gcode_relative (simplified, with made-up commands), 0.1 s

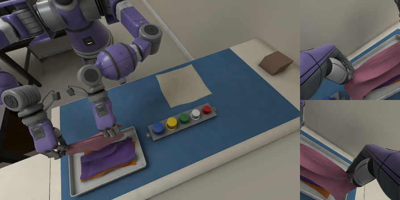R 615 -170 161, 7 3 -100, 100 -1 7, 0, tips 10 43 122, 19 53 126, 4 59 124, -13 50 121. L 615 3 161, 7 0 -100, -100 0 -7, 0, tips 17 -50 121, 21 -63 125, 4 -59 124, -12 -58 122. Base. Camera 867 122 674, -53 12 -84, 35 93 -9

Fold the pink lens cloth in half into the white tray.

T1 G91 G1 X-8.4 Y-0.1 Z-0.7
T2 G91 G1 X-8.5 Y-0.4 Z-0.9 A0.0 B0.2 C0.0 S0.0
